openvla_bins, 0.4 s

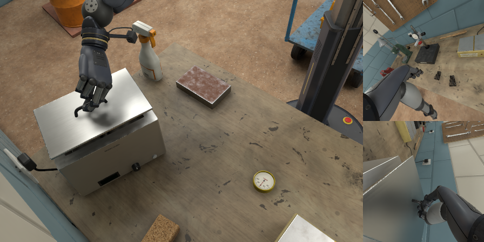R -226 -39 771, -47 79 39, 50 61 -62, 0, tips 15 37 124, 24 49 125, 6 55 125, -10 43 56, -22 42 51. L 605 -38 559, 9 58 81, -5 -81 58, 96, tips 15 12 123, 21 -106 124, 4 -106 125, -13 -107 122, -28 -104 102. Camera 827, -9 -58 -81

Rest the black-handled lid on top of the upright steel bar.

128 128 128 128 128 128 19 129 118 130 128 133 128 128 136 130 128 128 128 128 128 128 128 128 128 128 128 128 255 128 128 128 128 128 128 128 128 128 128 128 128 128 128 128
